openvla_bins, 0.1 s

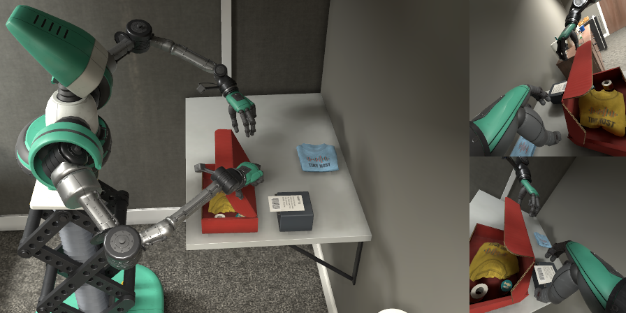R 39 92 1809, 14 56 82, 49 -76 43, 66, tips 15 6 124, 24 87 125, 6 88 125, -10 40 66, -21 40 59. L 29 -91 2045, 17 93 33, -55 -19 81, 66, tips 15 -7 125, 24 -87 126, 6 -88 126, -10 -40 66, -21 -39 60. Base. Camera 1381, 0 -79 -61

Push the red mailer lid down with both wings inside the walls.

127 128 130 127 126 126 175 128 128 128 128 128 128 128 128 128 128 128 128 128 128 128 128 130 127 129 130 129 175 128 128 128 128 128 128 128 128 128 128 128 128 128 128 128 128 128 128
